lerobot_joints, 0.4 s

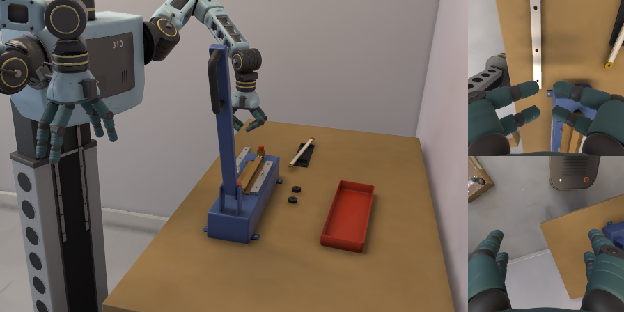R joints -3 120 24 132 -55 84 137, 328 -262 305, 0 0 -100, 0 100 0, 112, tips 19 -66 131, 19 66 131, -19 66 131, -19 -66 131. L joints 45 122 -72 138 -91 59 39, 245 422 115, 1 1 -100, 94 33 1, 15, tips 19 16 109, 19 -16 109, -19 -16 108, -19 16 109. Torso joints 709. Base. Camera 1035 -813 640, -51 77 -38, 82 57 3
{"right_j1.pos": -3.0, "right_j2.pos": 119.9, "right_j3.pos": 23.6, "right_j4.pos": 131.9, "right_j5.pos": -55.0, "right_j6.pos": 83.7, "right_j7.pos": 137.0, "right_grip.pos": 100, "right_thumb_x.pos": 18.6, "right_thumb_y.pos": -65.8, "right_thumb_z.pos": 131.2, "right_index_x.pos": 18.6, "right_index_y.pos": 65.7, "right_index_z.pos": 131.2, "right_middle_x.pos": -18.6, "right_middle_y.pos": 65.7, "right_middle_z.pos": 131.2, "right_ring_x.pos": -18.6, "right_ring_y.pos": -65.7, "right_ring_z.pos": 131.2, "left_j1.pos": 45.4, "left_j2.pos": 122.3, "left_j3.pos": -72.2, "left_j4.pos": 138.2, "left_j5.pos": -91.1, "left_j6.pos": 59.1, "left_j7.pos": 39.3, "left_grip.pos": 14, "left_thumb_x.pos": 18.5, "left_thumb_y.pos": 15.7, "left_thumb_z.pos": 108.6, "left_index_x.pos": 18.6, "left_index_y.pos": -15.6, "left_index_z.pos": 108.6, "left_middle_x.pos": -18.6, "left_middle_y.pos": -15.6, "left_middle_z.pos": 108.5, "left_ring_x.pos": -18.6, "left_ring_y.pos": 15.5, "left_ring_z.pos": 108.9, "t1.pos": 709.5, "forward.pos": 0.0, "left.pos": 0.0, "turn_left.pos": 0.0}

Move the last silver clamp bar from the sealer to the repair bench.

{"right_j1.pos": -2.8, "right_j2.pos": 119.8, "right_j3.pos": 23.6, "right_j4.pos": 131.7, "right_j5.pos": -54.8, "right_j6.pos": 83.9, "right_j7.pos": 136.9, "right_grip.pos": 100, "right_thumb_x.pos": 18.6, "right_thumb_y.pos": -65.8, "right_thumb_z.pos": 131.2, "right_index_x.pos": 18.6, "right_index_y.pos": 65.7, "right_index_z.pos": 131.2, "right_middle_x.pos": -18.6, "right_middle_y.pos": 65.7, "right_middle_z.pos": 131.2, "right_ring_x.pos": -18.6, "right_ring_y.pos": -65.7, "right_ring_z.pos": 131.2, "left_j1.pos": 45.9, "left_j2.pos": 93.2, "left_j3.pos": -58.0, "left_j4.pos": 133.2, "left_j5.pos": -97.0, "left_j6.pos": 79.5, "left_j7.pos": 60.7, "left_grip.pos": 14, "left_thumb_x.pos": 18.5, "left_thumb_y.pos": 15.8, "left_thumb_z.pos": 108.6, "left_index_x.pos": 18.6, "left_index_y.pos": -15.7, "left_index_z.pos": 108.5, "left_middle_x.pos": -18.6, "left_middle_y.pos": -15.8, "left_middle_z.pos": 108.4, "left_ring_x.pos": -18.6, "left_ring_y.pos": 15.6, "left_ring_z.pos": 108.8, "t1.pos": 707.9, "forward.pos": 0.0, "left.pos": 0.0, "turn_left.pos": 0.0}
